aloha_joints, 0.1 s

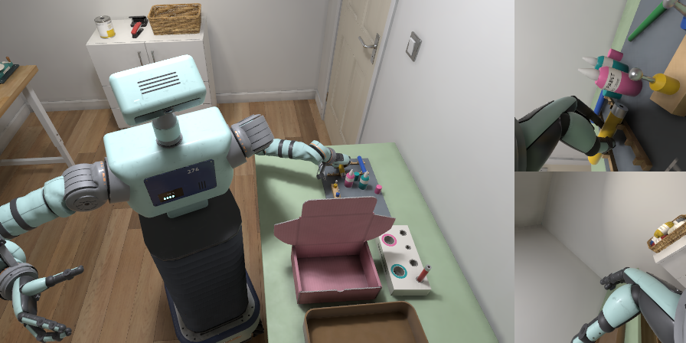R joints -1 79 32 136 85 -26 120, 412 -244 1269, 29 95 10, 96 -29 -2, 81, tips 13 -10 103, 18 89 104, 3 90 105. L joints -42 6 52 125 20 -73 46, -9 637 835, -33 33 -89, -35 -91 -21, 9, tips 13 -23 105, 13 -53 106, 6 -37 62. Torso joints 249. Base. Camera 751 -40 1804, -65 26 -72, 39 92 -2
[-0.728, 0.104, 0.913, 2.186, 0.354, -1.282, 0.794, 0.11, 0.013, -0.023, 0.105, 0.013, -0.053, 0.106, 0.006, -0.037, 0.062, -0.015, 1.378, 0.558, 2.369, 1.481, -0.449, 2.102, 1.00, 0.013, -0.010, 0.103, 0.018, 0.089, 0.104, 0.003, 0.090, 0.105, 0.249, 0.000, 0.000, 0.000]

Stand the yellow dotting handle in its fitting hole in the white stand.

[-0.739, 0.115, 0.935, 2.216, 0.399, -1.321, 0.797, 0.00, 0.014, -0.034, 0.101, 0.016, -0.037, 0.102, 0.006, -0.037, 0.059, -0.016, 1.378, 0.559, 2.368, 1.482, -0.448, 2.101, 1.00, 0.013, -0.010, 0.103, 0.018, 0.089, 0.104, 0.003, 0.090, 0.105, 0.249, 0.000, 0.000, 0.000]
